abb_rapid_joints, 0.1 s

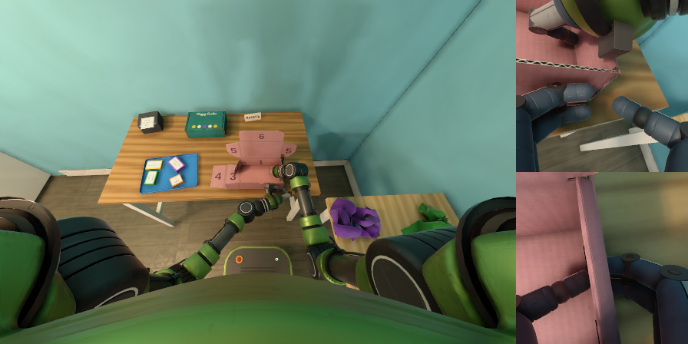R joints -9 0 95 27 -65 87, 565 -137 12, 46 -20 -86, -9 -98 18, 3, tips 0 -17 125, 12 3 130, -12 3 130. L joints -38 -13 92 98 -30 26, 449 -120 52, 74 -49 -47, -29 -86 42, 19, tips 0 18 129, 12 -17 130, -12 -18 131. Torso joints 640. Base. Head 0 61. Camera 97 0 848, 49 0 -87, 0 -100 0
T_ROB_R: MoveAbsJ [-8.9,-0.4,95.3,26.7,-65.5,86.8], vmax, fine, tool0;
T_ROB_R: g_MoveTo 2.9;
T_ROB_R: Set_thumb [0.0,-16.9,125.2];
T_ROB_R: Set_index [11.5,3.2,129.7];
T_ROB_R: Set_middle [-11.5,3.0,129.9];
T_ROB_L: MoveAbsJ [-37.5,-12.8,92.2,98.3,-30.5,26.5], vmax, fine, tool0;
T_ROB_L: g_MoveTo 18.5;
T_ROB_L: Set_thumb [0.0,18.5,129.5];
T_ROB_L: Set_index [11.5,-16.7,130.2];
T_ROB_L: Set_middle [-11.5,-17.6,130.7];
Set_torso [639.5];
Set_base [0.0,0.0,0.0];
Set_head [0.0,60.8];

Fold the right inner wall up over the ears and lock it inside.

T_ROB_R: MoveAbsJ [-8.9,-0.6,94.8,26.9,-65.3,86.2], vmax, fine, tool0;
T_ROB_R: g_MoveTo 0.0;
T_ROB_R: Set_thumb [0.0,-7.2,121.0];
T_ROB_R: Set_index [11.5,-7.1,123.6];
T_ROB_R: Set_middle [-11.5,-8.1,122.2];
T_ROB_L: MoveAbsJ [-37.1,-12.4,91.8,98.0,-31.3,26.7], vmax, fine, tool0;
T_ROB_L: g_MoveTo 19.2;
T_ROB_L: Set_thumb [0.0,18.9,129.3];
T_ROB_L: Set_index [11.5,-17.3,130.8];
T_ROB_L: Set_middle [-11.5,-18.2,130.4];
Set_head [-0.1,60.8];
